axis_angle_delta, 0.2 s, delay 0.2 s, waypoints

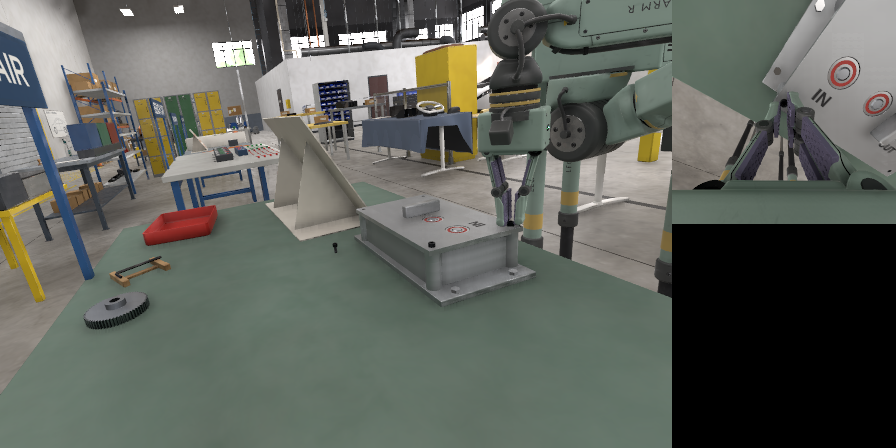R 533 2 954, 0 0 -100, 23 -97 0, 8. Base. Camera 1068 248 1139, -60 -74 -30, -75 65 -12

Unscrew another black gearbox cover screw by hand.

position: 0.4 -0.4 -0.1; rotation: 0.00 0.00 1.00 55.1; gripper: 0.0
base: 0.0 -0.1 0.1
